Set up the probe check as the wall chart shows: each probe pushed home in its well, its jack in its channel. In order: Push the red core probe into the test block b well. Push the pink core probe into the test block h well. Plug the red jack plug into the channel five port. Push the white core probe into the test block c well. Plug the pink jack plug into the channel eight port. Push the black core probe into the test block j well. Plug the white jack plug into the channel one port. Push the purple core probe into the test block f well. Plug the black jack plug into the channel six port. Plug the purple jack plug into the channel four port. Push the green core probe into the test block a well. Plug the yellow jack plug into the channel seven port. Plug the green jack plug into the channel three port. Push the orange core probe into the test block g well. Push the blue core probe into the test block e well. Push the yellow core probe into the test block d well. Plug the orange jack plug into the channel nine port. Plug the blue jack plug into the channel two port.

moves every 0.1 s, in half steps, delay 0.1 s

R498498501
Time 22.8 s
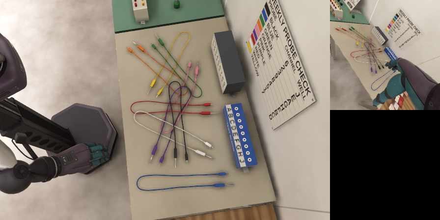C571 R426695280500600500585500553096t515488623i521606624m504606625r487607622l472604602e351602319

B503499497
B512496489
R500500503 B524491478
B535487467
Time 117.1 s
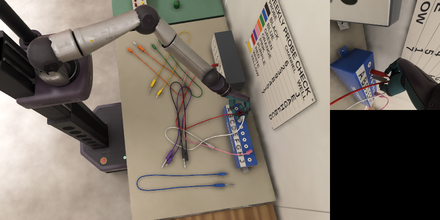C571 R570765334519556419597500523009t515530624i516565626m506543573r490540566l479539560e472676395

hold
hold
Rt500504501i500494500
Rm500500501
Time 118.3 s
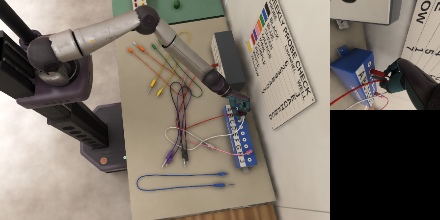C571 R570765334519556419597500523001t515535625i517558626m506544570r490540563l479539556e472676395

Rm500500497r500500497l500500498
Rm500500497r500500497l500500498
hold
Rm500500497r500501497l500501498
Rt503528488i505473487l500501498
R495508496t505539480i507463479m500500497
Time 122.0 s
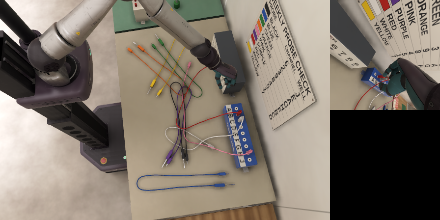C571 R549746365502592460600500504009t515530624i515564625m506543575r490541566l478539559e463631391

R405504584582528497500
R404520582580526496500
R408542577578526493500
R413560570575526490500e507556561
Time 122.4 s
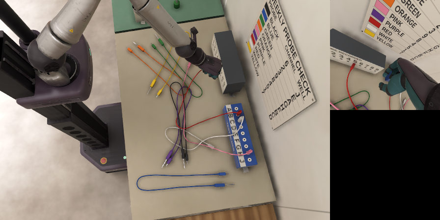C571 R532746383501599512599501487009t515530624i515564625m506544574r490541566l478539559e456623396

R419586565569524487500
R425604560562522485500
R432614553553520484500
R442612543546518484500e543638520
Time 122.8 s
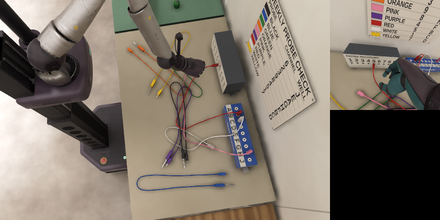C571 R520758395510589545597502475009t515530624i515564625m506544574r490541566l478539559e459635403

R456598529534512489500e533624513
R469582519522508493500
R482558509512504496500
R491538505
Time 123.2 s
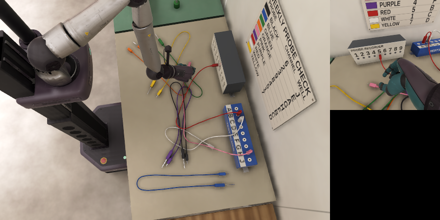C571 R513775402520576562595501468009t515530624i515564625m506544574r490541566l478539559e465655406

R497520500
hold
hold
hold
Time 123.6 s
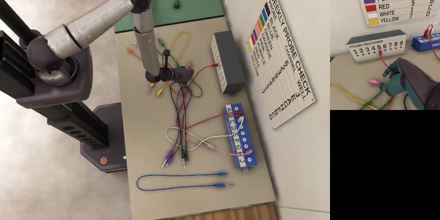C571 R512780403521575563594501467009t515530624i515564625m506544574r490541566l478539559e466661405

R502502509500498500500t500498500i500503500
R506508521500496500500
R512518539502494499500
R514526547500494497500t500499500
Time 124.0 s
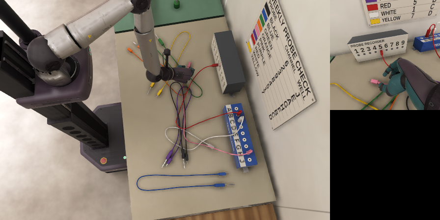C571 R513781405520575563595501468012t515528624i515566625m506544574r490541566l478539559e466661406

R512532541
R508534529
R504530515500498500500
R502522506e496524508
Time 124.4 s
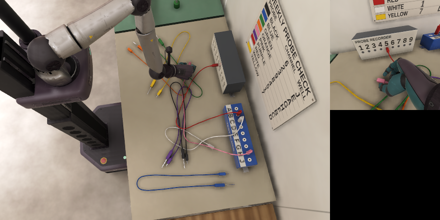C571 R515787412520574564596500470013t515528624i515566625m506544574r490541566l478539559e465667408

R501514502e498518504
hold
hold
hold
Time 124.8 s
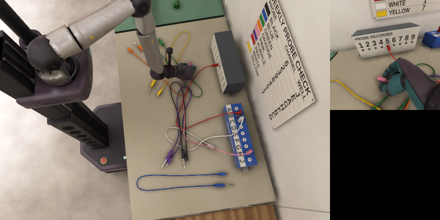C571 R515789413519574564596500471013t515528624i515566625m506544574r490541566l478539559e465669408

Rt500505500i500496500
hold
Ri500496500
R499496498t500504500i500495500
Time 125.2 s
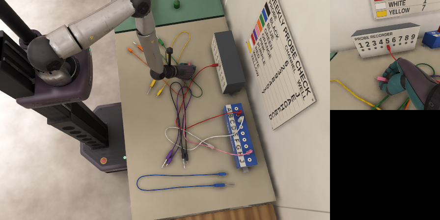C571 R515789413519574564596500471007t515532624i516563625m506544574r490541566l478539559e465669408

Rt500503500
Rt500504500i501495500
Rt499500500i500499500
Rt500507498i501493498m500500499r500500499
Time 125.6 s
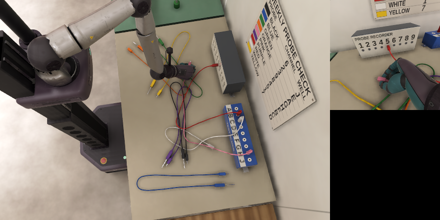C571 R515789413519574564596500471003t515534625i516560626m506544574r490541566l478539559e465669408

Rt501514495i502486494m500500497r500500497l501500497
Rt502518493i503482492
Ri503483493m500500497r500500497
Rt503518494m500500497r500500497l501501498
